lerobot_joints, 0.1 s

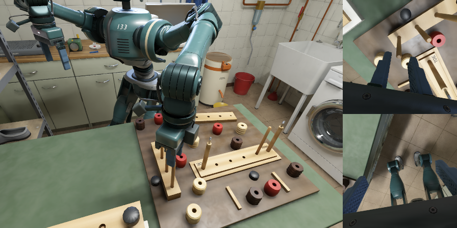R joints 115 10 -89 85 -66 97 -103, 416 21 268, 0 0 -100, 0 -100 0, 110. L joints -38 125 12 61 -50 80 -99, 454 584 183, 0 -1 -100, -99 -15 0, 28. Torso joints 378. Base. Camera 706 734 544, -66 -44 -61, -58 81 4
{"right_j1.pos": 114.9, "right_j2.pos": 10.1, "right_j3.pos": -89.4, "right_j4.pos": 85.2, "right_j5.pos": -65.9, "right_j6.pos": 96.8, "right_j7.pos": -103.3, "right_grip.pos": 100, "left_j1.pos": -37.8, "left_j2.pos": 125.2, "left_j3.pos": 11.6, "left_j4.pos": 60.7, "left_j5.pos": -50.0, "left_j6.pos": 79.6, "left_j7.pos": -99.0, "left_grip.pos": 26, "t1.pos": 377.7, "forward.pos": 0.0, "left.pos": 0.0, "turn_left.pos": 0.0}

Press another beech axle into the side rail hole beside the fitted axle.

{"right_j1.pos": 114.9, "right_j2.pos": 10.0, "right_j3.pos": -89.4, "right_j4.pos": 85.1, "right_j5.pos": -65.9, "right_j6.pos": 96.8, "right_j7.pos": -103.3, "right_grip.pos": 100, "left_j1.pos": -38.8, "left_j2.pos": 124.7, "left_j3.pos": 11.6, "left_j4.pos": 61.3, "left_j5.pos": -50.1, "left_j6.pos": 78.1, "left_j7.pos": -98.8, "left_grip.pos": 26, "t1.pos": 377.6, "forward.pos": 0.0, "left.pos": 0.0, "turn_left.pos": 0.0}
